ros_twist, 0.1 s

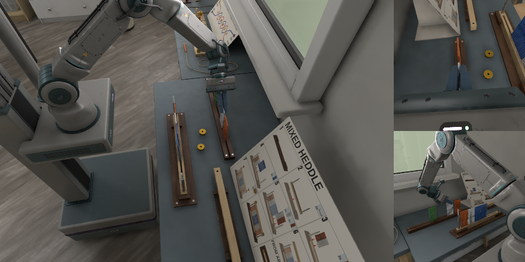R 613 -77 110, -3 -76 -65, -100 4 0, 3. Camera 409 -678 790, 10 60 -79, 98 -18 -1

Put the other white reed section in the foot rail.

twist: {linear: {x: 0.000, y: 0.000, z: 0.055}, angular: {x: 0.00, y: 0.00, z: 0.00}}
gripper: {position: 0.000}
